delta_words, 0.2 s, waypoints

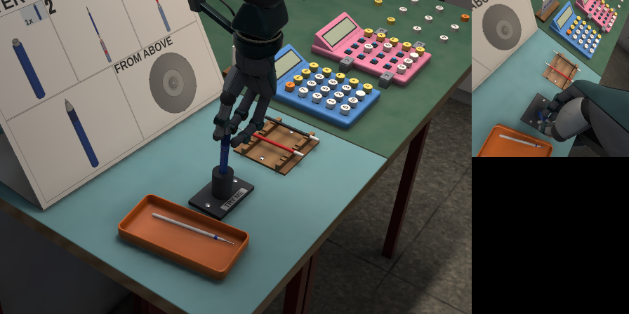R 17 616 810, -42 80 -43, 55 60 58, 11, tips 15 33 124, 22 57 126, 4 62 125. Camera 735, 3 63 78, 100 -5 0

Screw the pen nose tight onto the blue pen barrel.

R right 1 near 2 cw 28 close 11t500513496i499490496m501494497
